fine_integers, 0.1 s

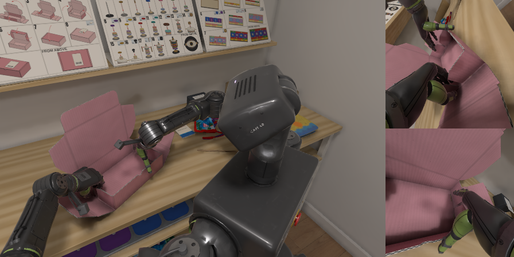R 502 -71 811, 0 1 -100, 90 -44 -1, 96, tips 7 -24 117, 24 128 112, 3 151 104, -15 140 103, -31 107 101. L 544 130 785, 35 -12 -93, -4 99 -14, 22, tips 15 -28 124, 21 -65 125, 4 -64 125, -12 -65 121, -28 -67 110. Base. Camera -79 387 1466, 49 -66 -57, -80 -61 2
50194,-7088,81066,-26556,-16566,-31,9600,722,-2383,11730,2392,12775,11238,324,15149,10387,-1473,13954,10268,-3076,10692,10067,54414,12966,78528,-864,27784,-1825,2152,1526,-2807,12449,2102,-6477,12504,372,-6442,12520,-1248,-6470,12148,-2757,-6744,10964,0,0,0

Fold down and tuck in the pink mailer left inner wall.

50075,-7089,80773,-26432,-16452,121,9600,748,-2404,11791,2370,12732,11278,294,14483,11041,-1481,13923,10300,-3170,10983,9813,53972,12980,79795,-1250,27941,-1759,2073,1526,-2907,12449,2105,-6484,12503,370,-6430,12520,-1246,-6477,12145,-2747,-6728,10962,0,-4,0
